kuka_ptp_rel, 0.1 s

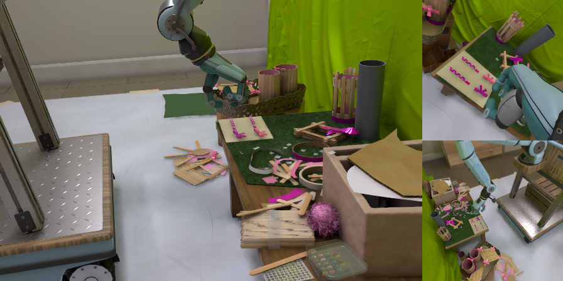R joints 16 69 5 137 -5 -59 -13, 658 -89 73, -5 0 -100, 100 3 -5, 7, tips 18 31 106, 18 63 107, 7 43 74, -10 40 66, -21 39 60. Torso joints 323. Camera 430 -1150 458, 16 91 -39, 98 -20 -5

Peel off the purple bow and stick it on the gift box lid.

GRIP(7.5)
